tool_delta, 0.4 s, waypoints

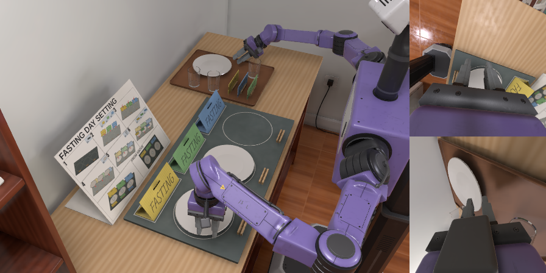R 158 1036 1622, -74 67 3, 67 74 -2, 22. L 9 930 600, 1 99 -11, -97 3 24, 32. Base. Camera 1094, 0 69 72, 100 0 0

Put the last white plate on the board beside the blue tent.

R501502536 L500500500 B500500500
